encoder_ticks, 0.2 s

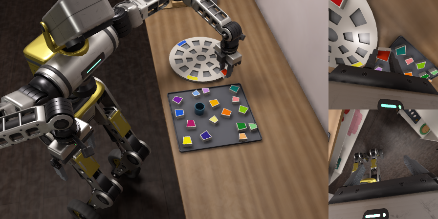R joints -4 113 34 127 -54 97 -132, 279 -291 292, 0 0 -100, 0 -100 0, 110. L joints 103 76 -115 96 -88 78 83, 412 432 72, 0 -1 -100, 90 -43 1, 33. Torso joints 374. Base. Camera 779 -609 1172, -34 52 -78, 85 52 -3
1998,3336,2440,3497,1438,3152,545,110,3223,2914,744,3141,1049,2933,2996,33,374,0,0,2048

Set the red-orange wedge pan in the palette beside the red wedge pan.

1998,3336,2440,3497,1438,3152,545,110,3218,2993,754,3112,1032,2950,3133,29,374,0,0,2048
